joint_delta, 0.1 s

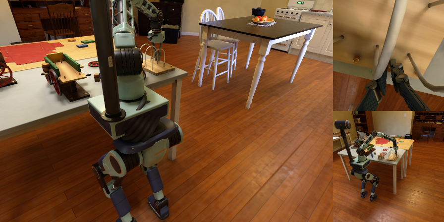R joints 25 47 -40 79 34 57 -14, 432 -474 871, 8 -12 -99, 83 56 0, 10. Torso joints 271. Base. Camera -664 394 1320, 63 -56 -54, -65 -76 3

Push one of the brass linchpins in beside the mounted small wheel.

R494472487481479543515490
